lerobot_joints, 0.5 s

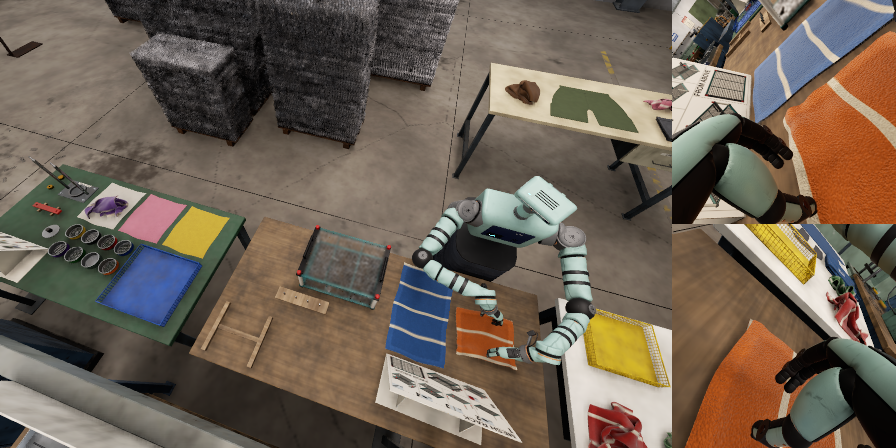R joints 78 45 -55 104 102 -74 15, 499 -4 870, 0 0 -100, 23 97 0, 40, tips 13 13 104, 17 66 105, 3 66 105. L joints 83 32 -49 63 111 -81 -11, 642 31 868, 0 0 -100, -29 96 0, 40, tips 13 -13 105, 17 -65 106, 4 -66 105. Torso joints 161. Base. Camera 1001 -597 2125, -51 -15 -85, -31 95 2
{"right_j1.pos": 77.8, "right_j2.pos": 44.6, "right_j3.pos": -55.5, "right_j4.pos": 104.3, "right_j5.pos": 101.6, "right_j6.pos": -74.2, "right_j7.pos": 15.0, "right_grip.pos": 50, "right_thumb_x.pos": 12.8, "right_thumb_y.pos": 12.7, "right_thumb_z.pos": 104.5, "right_index_x.pos": 17.4, "right_index_y.pos": 65.6, "right_index_z.pos": 105.1, "right_middle_x.pos": 3.3, "right_middle_y.pos": 65.6, "right_middle_z.pos": 105.5, "left_j1.pos": 83.4, "left_j2.pos": 32.5, "left_j3.pos": -48.6, "left_j4.pos": 62.8, "left_j5.pos": 111.1, "left_j6.pos": -80.7, "left_j7.pos": -11.3, "left_grip.pos": 50, "left_thumb_x.pos": 12.7, "left_thumb_y.pos": -12.7, "left_thumb_z.pos": 104.7, "left_index_x.pos": 17.4, "left_index_y.pos": -65.5, "left_index_z.pos": 105.5, "left_middle_x.pos": 3.6, "left_middle_y.pos": -66.0, "left_middle_z.pos": 105.0, "t1.pos": 160.7, "forward.pos": 0.0, "left.pos": 0.0, "turn_left.pos": 0.0}

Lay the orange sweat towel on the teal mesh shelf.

{"right_j1.pos": 76.1, "right_j2.pos": 41.8, "right_j3.pos": -55.9, "right_j4.pos": 103.6, "right_j5.pos": 105.8, "right_j6.pos": -75.3, "right_j7.pos": 4.2, "right_grip.pos": 50, "right_thumb_x.pos": 12.9, "right_thumb_y.pos": 12.8, "right_thumb_z.pos": 104.5, "right_index_x.pos": 17.1, "right_index_y.pos": 66.4, "right_index_z.pos": 104.9, "right_middle_x.pos": 3.2, "right_middle_y.pos": 66.0, "right_middle_z.pos": 105.1, "left_j1.pos": 84.2, "left_j2.pos": 26.7, "left_j3.pos": -47.0, "left_j4.pos": 53.4, "left_j5.pos": 116.0, "left_j6.pos": -85.8, "left_j7.pos": -24.2, "left_grip.pos": 50, "left_thumb_x.pos": 12.8, "left_thumb_y.pos": -11.9, "left_thumb_z.pos": 104.5, "left_index_x.pos": 17.4, "left_index_y.pos": -65.4, "left_index_z.pos": 105.5, "left_middle_x.pos": 3.6, "left_middle_y.pos": -66.1, "left_middle_z.pos": 104.9, "t1.pos": 160.6, "forward.pos": 0.0, "left.pos": 0.1, "turn_left.pos": 0.0}
